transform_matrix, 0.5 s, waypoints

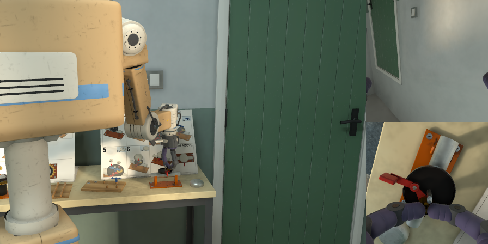R 258 -572 68, 0 0 -100, 100 -7 0, 1, tips 0 -10 130, 0 8 131. L 348 255 617, 32 -94 -7, 94 32 -4, 126, tips 0 75 146, 0 -74 147. Base. Camera -893 153 553, 81 -55 -21, -57 -82 1
right matrix: 0.067 0.998 0.004 0.258 0.998 -0.067 -0.002 -0.572 -0.002 0.004 -1.000 0.068; gripper: 0.001; thumb: 0.000 -0.010 0.130; index: 0.000 0.008 0.131
left matrix: -0.060 0.945 0.322 0.348 0.053 0.325 -0.944 0.255 -0.997 -0.039 -0.069 0.617; gripper: 0.126; thumb: 0.000 0.075 0.146; index: 0.000 -0.074 0.147
base: 0.000 0.000 0.000

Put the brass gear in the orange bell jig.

right matrix: 0.067 0.998 0.005 0.258 0.998 -0.067 -0.003 -0.572 -0.003 0.005 -1.000 0.067; gripper: 0.014; thumb: 0.000 -0.016 0.130; index: 0.000 0.014 0.131
left matrix: -0.059 0.945 0.322 0.348 0.053 0.325 -0.944 0.255 -0.997 -0.038 -0.069 0.617
